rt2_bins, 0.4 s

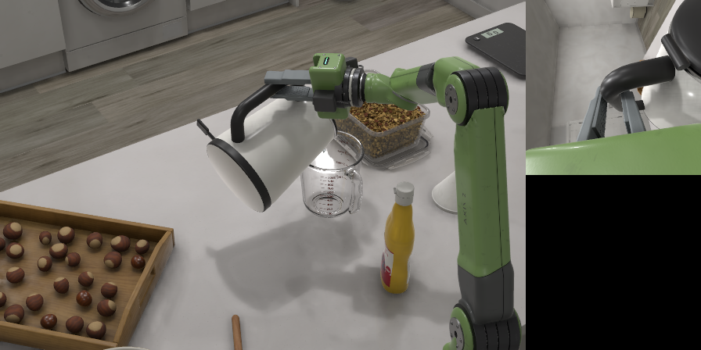R 526 -36 333, 82 56 -14, 0 -24 -97, 22. Camera -441 752 1141, 61 -49 -63, -63 -78 -1

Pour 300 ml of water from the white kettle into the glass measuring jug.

0 129 125 130 135 127 128 255
